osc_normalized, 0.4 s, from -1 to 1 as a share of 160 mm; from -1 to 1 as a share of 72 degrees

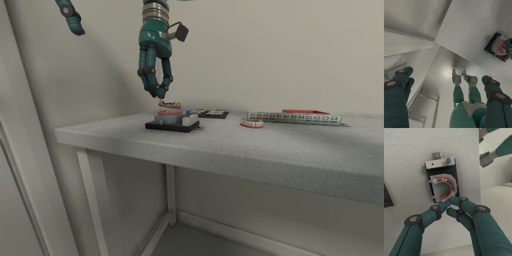R 527 38 89, -8 1 -100, -85 53 8, 0, tips 0 -10 146, 12 10 147, -12 4 145. L 451 231 193, 0 0 -100, 0 -100 0, 126, tips 0 75 145, 12 -74 147, -12 -74 147. Base. Camera 186 -10 78, 96 -10 -24, -11 -99 0

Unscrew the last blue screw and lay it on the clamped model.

[-0.062, -0.263, 0.050, -0.004, -0.001, 0.068, 1.00, 0.000, 0.000, 0.000, 0.000, 0.000, 0.000, 0.000, 0.000, 0.000, 0.000, 0.000, 0.000, 0.000, 0.000, 0.000, -1.00, 0.000, 0.000, 0.000, 0.000, 0.000, 0.000, 0.000, 0.000, 0.000, 0.000, 0.000, 0.000]
